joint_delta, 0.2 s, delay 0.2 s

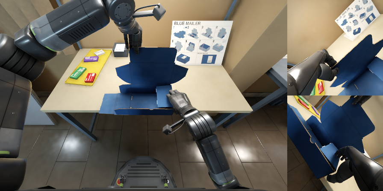R joints 2 17 -21 141 -4 -75 5, 406 -150 859, 42 -11 -90, 86 35 36, 74, tips 15 6 125, 21 96 126, 3 94 125, -12 90 121, -27 91 108. L joints 100 22 -73 94 64 -90 57, 541 30 1073, 0 0 -100, -98 18 0, 0, tips 17 -45 121, 21 -58 125, 4 -57 125, -13 -54 122, -28 -55 109. Torso joints 255. Base. Head 0 49. Camera 104 0 1335, 60 0 -80, 0 -100 0

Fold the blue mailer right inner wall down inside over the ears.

R508599546483693570438488t500507500i500491501m501495501r500498500l500498501 L495501497506499503500500t500482491i499516493m500503499r500501500 B500500500
